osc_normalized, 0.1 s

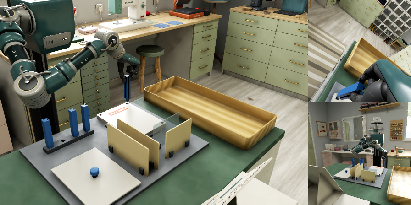R 401 148 153, 0 0 -100, 15 99 0, 7, tips 17 30 124, 16 60 126, 7 45 63, -10 43 56, -22 42 51. Base. Camera 1194 -664 650, -55 69 -47, 77 63 3

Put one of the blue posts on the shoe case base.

[0.001, -0.002, -0.012, -0.012, -0.016, 0.055, 1.00, 0.000, 0.000, 0.000, 0.000, 0.000, 0.000, 0.000, 0.000, 0.000, 0.000, 0.000, 0.000, 0.000, 0.000, 0.000, 0.000, 0.000, 0.000]
